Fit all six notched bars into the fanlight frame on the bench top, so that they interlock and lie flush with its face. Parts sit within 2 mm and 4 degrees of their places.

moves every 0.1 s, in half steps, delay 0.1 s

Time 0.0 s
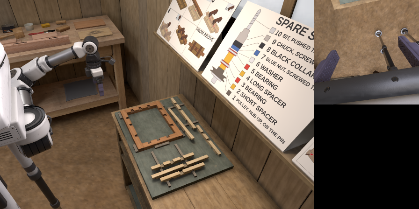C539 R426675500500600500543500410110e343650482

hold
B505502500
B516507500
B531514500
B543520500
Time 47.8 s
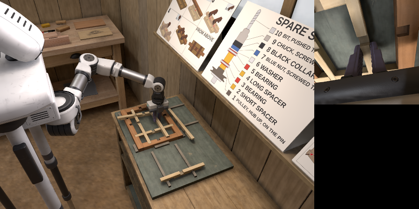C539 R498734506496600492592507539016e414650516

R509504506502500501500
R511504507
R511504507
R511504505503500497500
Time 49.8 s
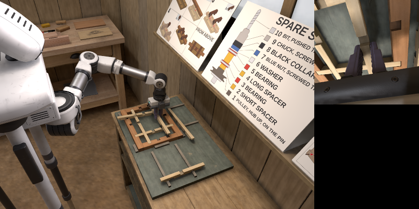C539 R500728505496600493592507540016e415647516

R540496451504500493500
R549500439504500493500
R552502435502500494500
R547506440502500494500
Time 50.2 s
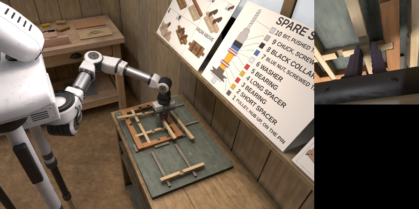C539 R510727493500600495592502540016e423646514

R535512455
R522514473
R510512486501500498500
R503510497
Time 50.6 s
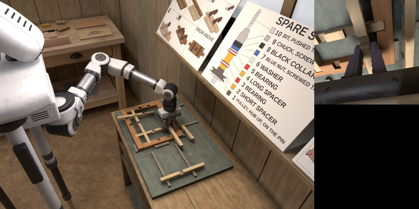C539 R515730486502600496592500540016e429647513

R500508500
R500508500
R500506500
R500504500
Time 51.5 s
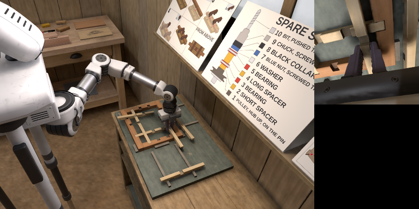C539 R515731486503600496592499540016e430648513

hold
hold
hold
hold
hold
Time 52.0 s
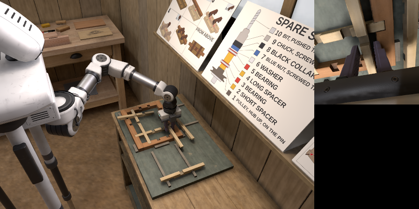C539 R515732486502600497592499540027e430648513

R500488500
R498472501
R495460505500496500500
R489458510501488502500
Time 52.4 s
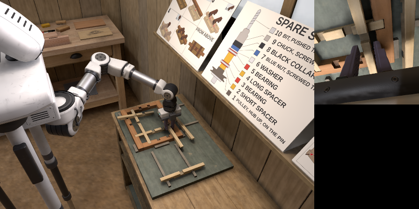C539 R514727486502600497591499541027e428646513

R476470521503472503500
R461484531507458504500
R446494542507444504500
R436498547505434505500
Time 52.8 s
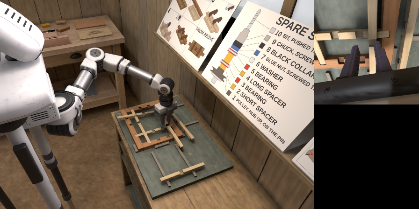C539 R507722493500600501576499565027e422640513

R429500550504428507500
R429500551504426507500
R431500550504426507500e444494502
R431500550502426507500e441510505
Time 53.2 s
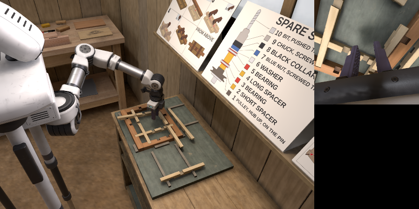C539 R492722503494600502532500595027e410636513

R429500550502428509500e444506502
R431500548502428509500
R437500543500434508500
R447500538498444506500
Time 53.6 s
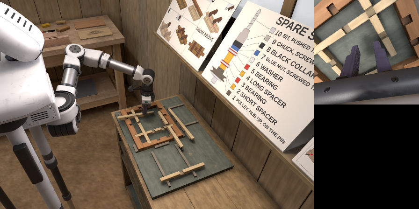C539 R478722514488599498480499598027e398635513

R462500525499460504500
R478500515499476504500
R490500508499490502500
hold
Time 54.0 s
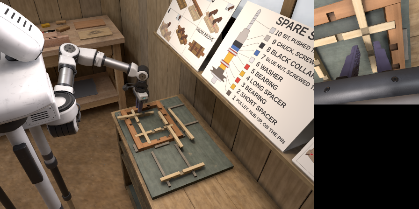C539 R472722518487599495460500592027e394635512

R500500500500500500500
hold
R500504500
R502516501
R506532500501500498500
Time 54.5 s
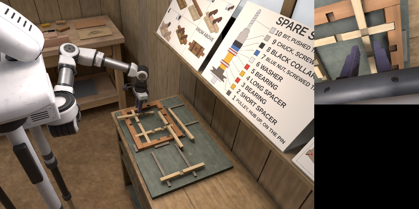C539 R472724518487599495460500592027e394635512

R504546499
R502550501
R500540500
R500524500
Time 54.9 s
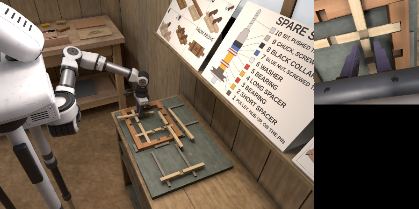C539 R472733518488599495460500592027e396640514

hold
R500504500
R500500500500500500473
hold
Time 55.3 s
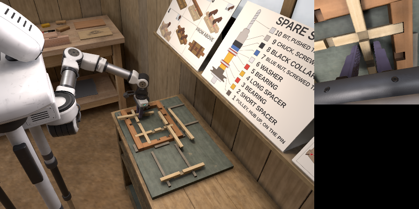C539 R472734518488599495460500592027e396641514

hold
hold
hold
hold
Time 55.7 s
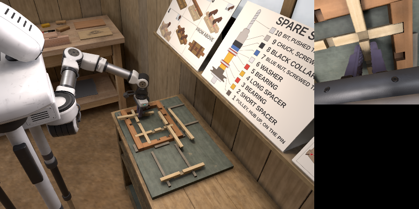C539 R472734518488599495460500592015e396641514

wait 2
R500492500
R500480500
R500472500499500498500
R504470501499500496500
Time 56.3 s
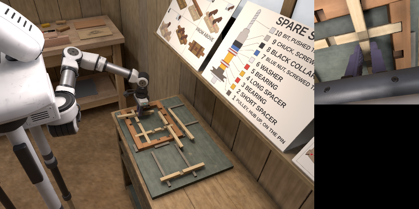C539 R472731518488599494460500592015e395639514

R515476506500500492500
R527488509499500487500
R542498515498500485500
R551502520500498485500
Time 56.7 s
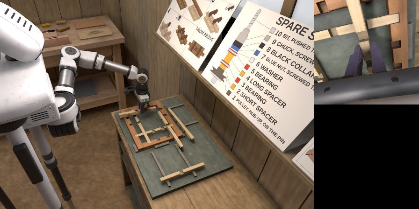C539 R478728520496600494460504592015e394640514

R545506516501498488500
R532508513500500492500
R517508507
R507506504501500498500
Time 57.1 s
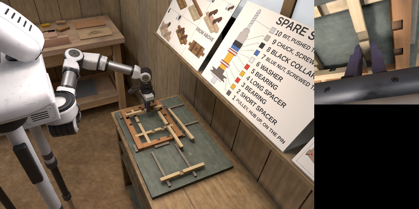C539 R485729522503600494460507592015e398643515

R502504501
hold
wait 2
R498502499
R498506499
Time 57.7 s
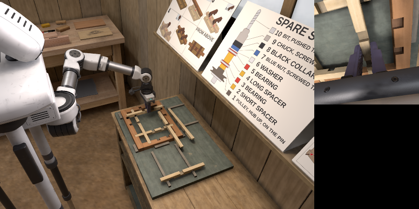C539 R485730522503600494460507592015e398644515

R498510499
R500510500
R500510500
R502512501
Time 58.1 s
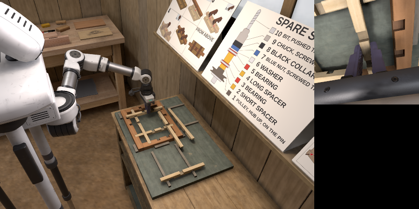C539 R485732522503600494460507591016e398645515

R500512500
R500510500
R500508500
hold
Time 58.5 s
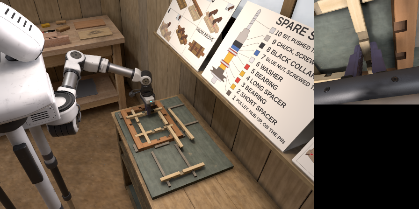C539 R485734522503600494460507591016e398646515

R499504502
R498504506
R496506507
R496506509500500500500
R496506507
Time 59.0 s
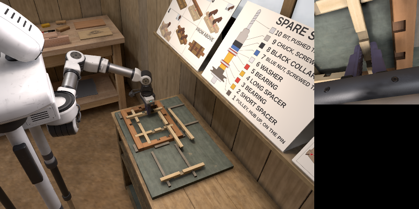C539 R485734523503600494460507592016e398646516

R496504507504500501500
R497506505507500504500
R497508503509500504500
R498508501509500504500
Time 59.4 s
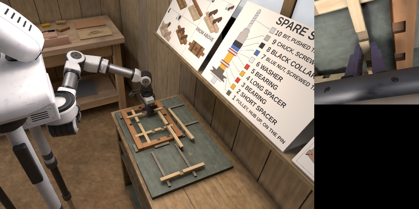C539 R485735523502600496460504592016e399645515

R500508500
R500506500504500501500
R500504500
hold
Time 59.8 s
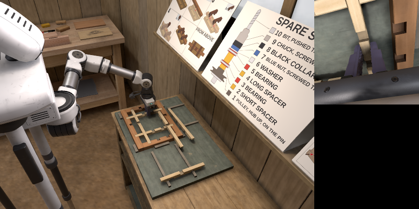C539 R485736523500600500460500592016e400645515

hold
R500500500
hold
hold
hold
R500500500500500500511
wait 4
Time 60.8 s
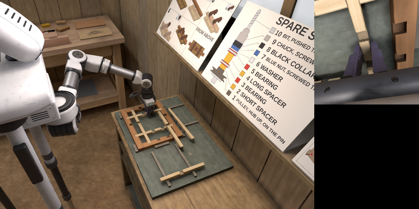C539 R485736523500600500460500592027e400645515

hold
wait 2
R500480500
R500458500
R503438497500494500500
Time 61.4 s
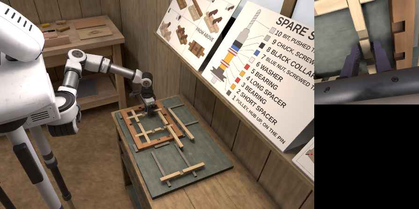C539 R485732523501600500460500592026e399642515

R507432489500488500500
R518442478500474500500
R528460466499458502500
R539480454500444500500e532502502
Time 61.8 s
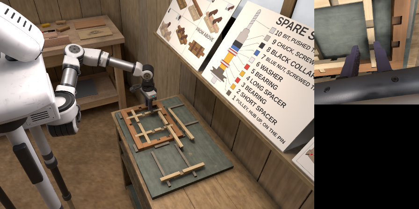C539 R488720519500600500444500583026e401635513

R545494446500434500500e536512505
R548500442500428500500e549502501
R549500440500426500500
R549500440500426500500e552500497
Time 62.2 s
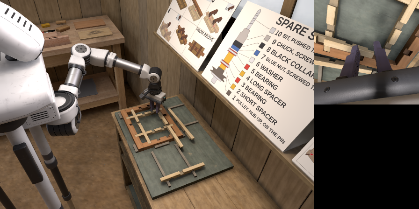C539 R498719506500600500411500545026e411635513

R548500442500426500500e552514499
R548500442500426500500e553508495
R548500442500428500500
R543500447500434500500
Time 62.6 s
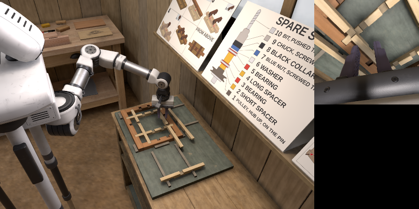C539 R508719494500600500400500493026e423636512

R537500454500442500500
R527500468500458500500
R517500482500474500500
R506500491
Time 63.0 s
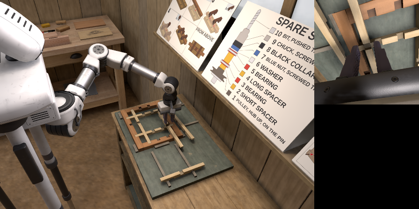C539 R514719487500600500408500462026e431634509

hold
hold
hold
R502518501501500498500
R502536501
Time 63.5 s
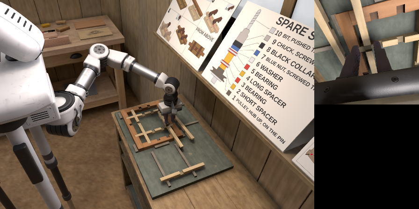C539 R515719486500600500408500461026e431635509

R502548499
R502550499
R500538500
R500524500
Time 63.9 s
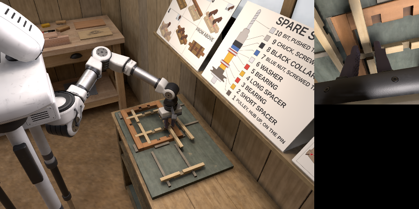C539 R515729486500600500408500461026e433639510

R500510500
hold
hold
R500500500500500500473
hold
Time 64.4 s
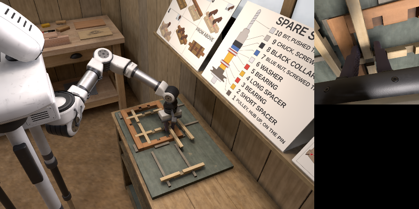C539 R515731486500600500408500461026e433640510

hold
hold
hold
hold
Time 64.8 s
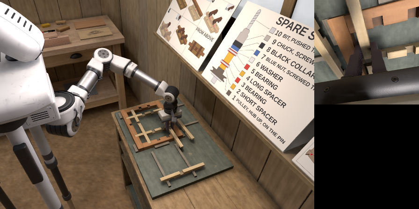C539 R515731486500600500408500461016e433640510

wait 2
R500494500
R500488500
R499482502
R497482503
R489486512499500502500
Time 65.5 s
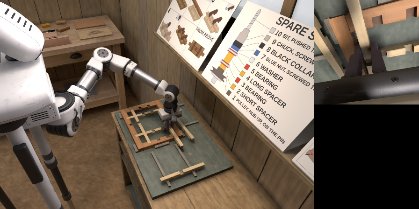C539 R515729486501600500408501461016e433638510

R477492525497498505500
R464496542497498505500
R452500556497500505500
R444502562498502506500
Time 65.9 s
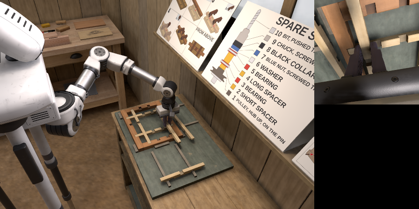C539 R509727493498600499408497460016e425638512

R446502562498500506500
R458506549
R472510534499500502500
R485512517
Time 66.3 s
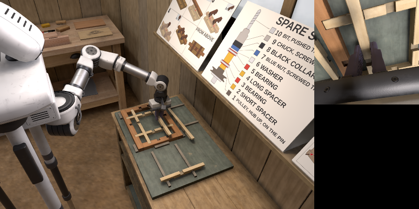C539 R499728505495600497408494460016e417638513

R496508507
R499504502
hold
hold
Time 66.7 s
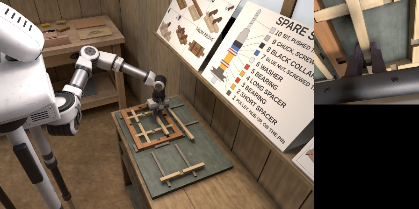C539 R498730506494600497408494461016e417639513

hold
R502504501498500499500
R502508501
R500510500
R501510498
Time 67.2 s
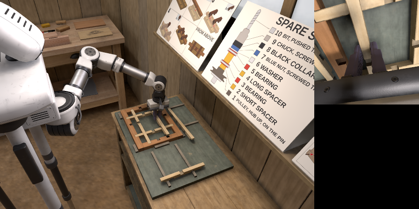C539 R498731506494600496408494461016e417640514

R501512498
R500512500
R500512500
R500512500
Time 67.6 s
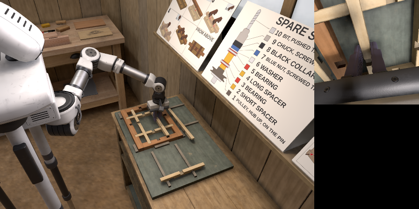C539 R498733506494600497408493460016e418641514

hold
R502504499
R504504499
R508504500
R510504503
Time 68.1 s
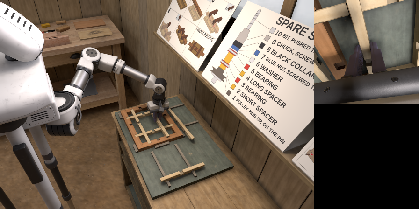C539 R499734506494600497408493460016e418641514

R507504504
R507502504501500496500
R507504504502500492500
R505506503503500490500
